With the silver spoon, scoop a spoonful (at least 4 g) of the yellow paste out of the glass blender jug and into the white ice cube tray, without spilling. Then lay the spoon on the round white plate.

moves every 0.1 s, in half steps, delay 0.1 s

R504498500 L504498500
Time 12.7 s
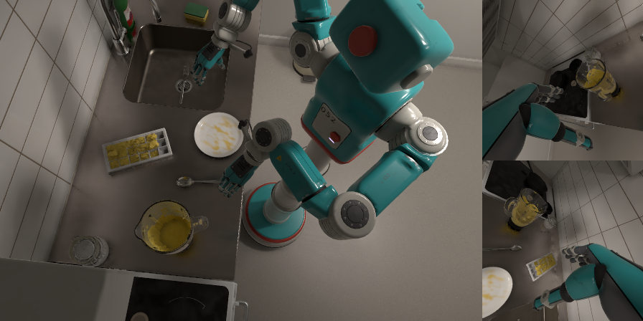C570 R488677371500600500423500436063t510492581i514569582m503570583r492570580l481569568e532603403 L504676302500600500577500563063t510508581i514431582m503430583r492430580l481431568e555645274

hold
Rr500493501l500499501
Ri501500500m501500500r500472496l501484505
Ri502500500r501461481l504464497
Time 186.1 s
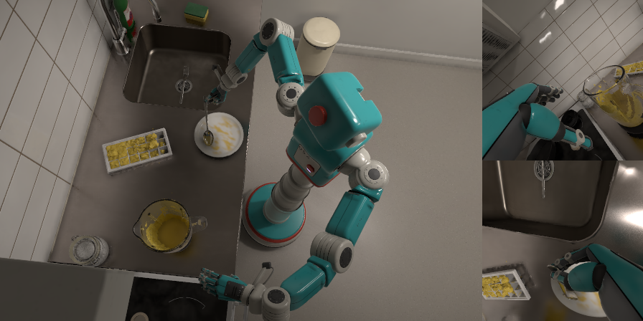C570 R478763403418525448512596527000t509527582i517532583m505535583r494528537l486528534e544702424 L496705250460586533588546488063t510508581i514431582m503430583r492430580l481431568e565702264

R454438457521488518500e497526499
R449438455523486517500e471512498
R449438455521484516500e461502498
R448438451516480515500e447494494
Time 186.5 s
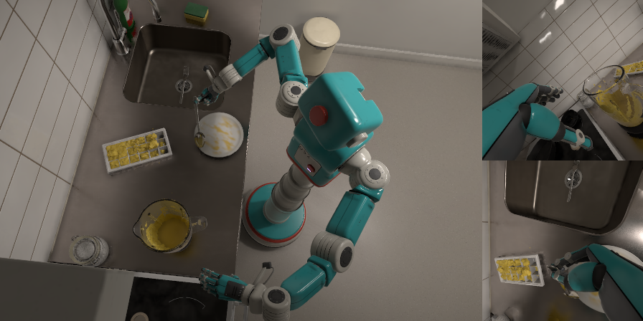C570 R468750394420524444497590543000t508527582i517532582m505535583r494528537l486528534e541705424 L495706250460586533588546488063t510508581i514431582m503430583r492430580l481431568e565701264

R448444445512478510500e436492489
R445452439505474507500
R443458438500470504500t508526484m498484489
R445464439496470501500
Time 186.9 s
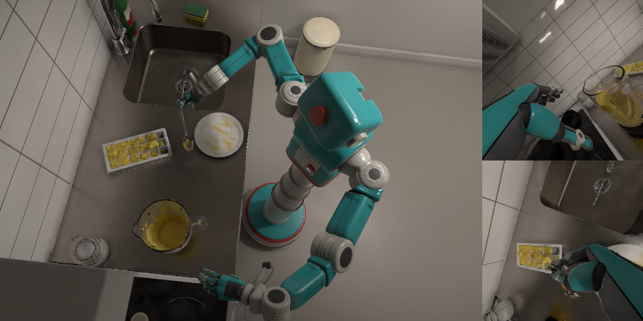C570 R456739381430523433483586547000t509527582i517532582m505535583r494528537l486528534e527702421 L495705250460586533588546488063t510508581i514431582m503430583r492430580l481431568e565701264

R447466438494470500500
R447466438494470500500
R447462438496470500500
R454452438496472501500
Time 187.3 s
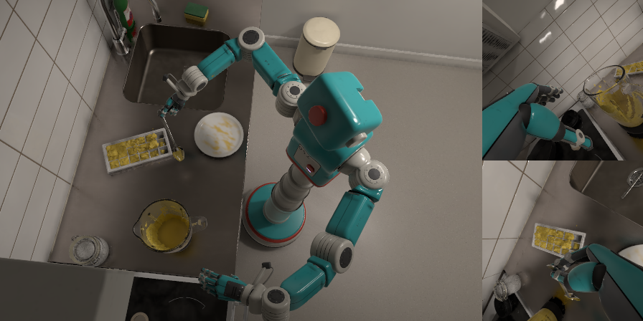C570 R444732368447520418473588539000t509527582i517532582m504535583r494528537l486528534e513701413 L495705250460586533588546488063t510508581i514431582m503430583r492430580l481431568e565701264

R462440437496476501500
R475428439498484501500
R489420442501490502500
R495414446503492501500t509527484
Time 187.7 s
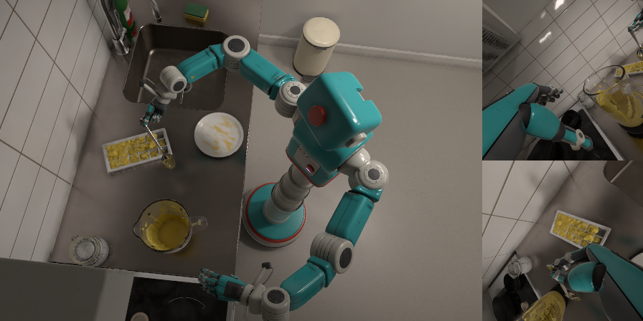C570 R436719354460519410467588533000t509527582i517532582m504535583r494528537l486528534e503699404 L495705250460586533588546488063t510508581i514431582m503430583r492430580l481431568e566701264

R496414448503494501500
R497414446503494501500
R497418441503494501500
R502430431503496501500
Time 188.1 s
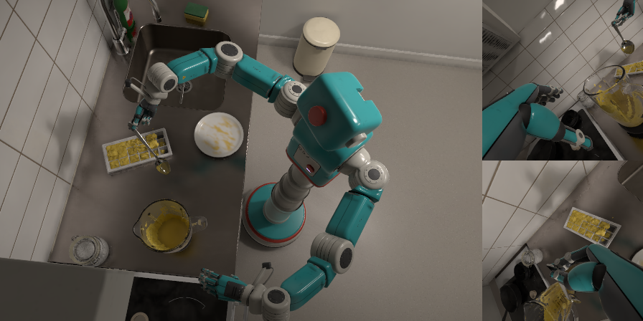C570 R434703344464521409465588533000t510527582i517532583m504535582r494528537l486528534e498695396 L495705250460586533588546488063t510508581i514431582m503430583r492430580l481431568e566701264

R511446419503496501500e482460430
R518466410504498500500
R523482406504500500500
R524492404504500499500
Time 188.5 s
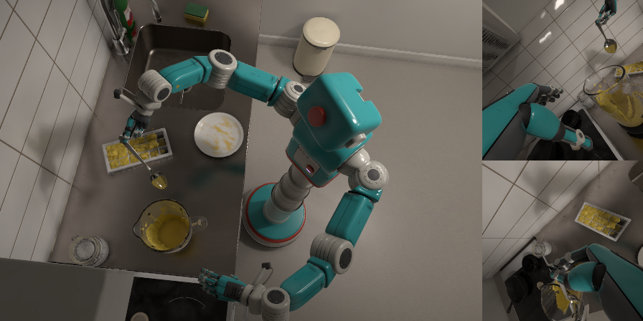C570 R436691325467524409464586535000t510527582i517532583m504535582r494528537l486528534e494686379 L495705250460586533588546488063t510508581i514431582m503430583r492430580l481431568e566702264

R525494406504498499500
R524494414504498499500
R522496428504500499500
R517496447
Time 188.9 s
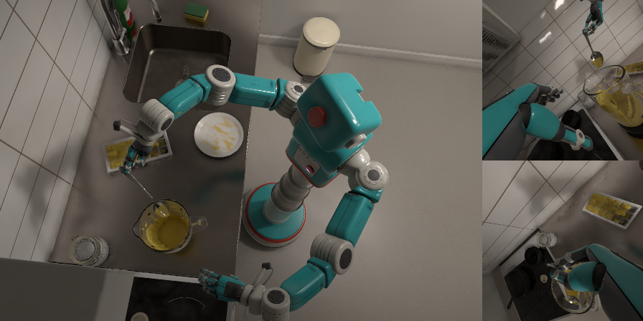C570 R439690305468527409465586538000t510527582i517532583m504535582r494528537l486528534e494683363 L495705250460586533588546488063t510508581i514431582m503430583r492430580l481431568e566702263

R513496465
R511498483
R508500497500500500500
hold
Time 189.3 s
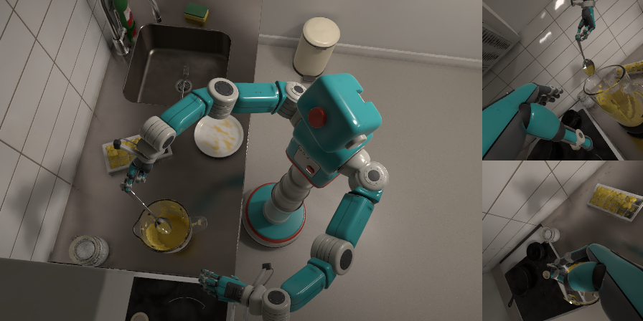C570 R441690298468527409465586538000t510527582i517532583m504535582r494528537l486528534e495682357 L495705250460586533588546488063t510508581i514431582m503430583r492430580l481431568e566702263

hold
hold
hold
R508502505
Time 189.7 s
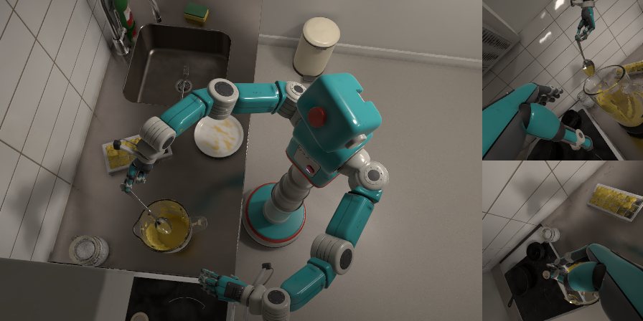C570 R441690298468528409465585539000t510527582i517532583m504535582r494528537l486528534e496682357 L495705250460586533588546488063t510508581i514431582m503430583r492430580l481431568e566702263

R509502507
hold
hold
hold
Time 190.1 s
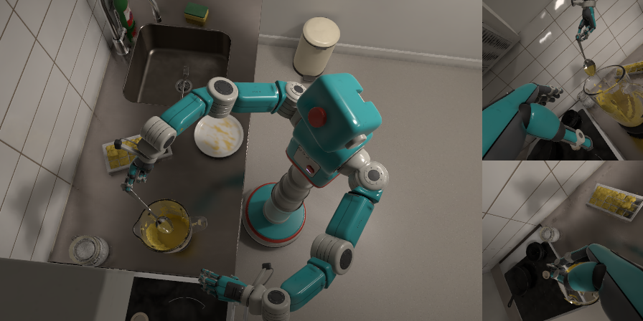C570 R441690298468528410465585539000t510527582i517532583m504535582r494528537l486528534e495682358 L495705250460586533588546488063t510508581i514431582m503430583r492430580l481431568e566702263

R508522499504494505500
R511542494509490512500
R511550490510488515500
R514550486511486517500
